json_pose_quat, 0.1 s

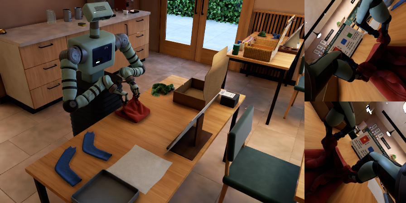R 343 -57 111, 29 1 -96, 91 31 28, 0, tips 12 27 105, 18 39 104, 3 40 106. L 348 62 111, 29 1 -96, -92 30 -27, 0, tips 13 -27 104, 18 -40 105, 3 -39 106. Base. Camera 1300 -1157 968, -48 72 -50, 82 57 2
{"right": {"position": [0.343, -0.057, 0.111], "rotation": [0.116, 0.580, 0.802, 0.088], "gripper": 0.000, "thumb": [0.012, 0.027, 0.105], "index": [0.018, 0.039, 0.104], "middle": [0.003, 0.040, 0.106]}, "left": {"position": [0.348, 0.062, 0.111], "rotation": [0.119, -0.586, 0.797, -0.081], "gripper": 0.000, "thumb": [0.013, -0.027, 0.104], "index": [0.018, -0.040, 0.105], "middle": [0.003, -0.039, 0.106]}, "base": [0.000, 0.000, 0.000]}

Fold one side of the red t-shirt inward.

{"right": {"position": [0.326, -0.057, 0.089], "rotation": [0.123, 0.579, 0.801, 0.092], "thumb": [0.018, 0.065, 0.085], "index": [0.014, 0.016, 0.091], "middle": [0.005, 0.026, 0.097]}, "left": {"position": [0.330, 0.062, 0.089], "rotation": [0.125, -0.586, 0.796, -0.087], "thumb": [0.017, -0.063, 0.085], "index": [0.014, -0.016, 0.090], "middle": [0.005, -0.026, 0.098]}}
